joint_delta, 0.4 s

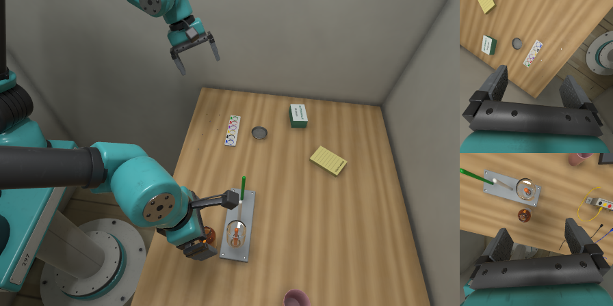R joints -17 30 107 -39 34 -155, 661 -146 237, 35 7 -94, 32 -94 5, 94. L joints -3 16 102 -11 41 110, 614 313 313, 36 -22 -91, -91 -28 -30, 94. Camera 726 -351 780, -2 60 -80, 100 4 1

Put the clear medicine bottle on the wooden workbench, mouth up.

R502577427526486501500 L500500500501500499500
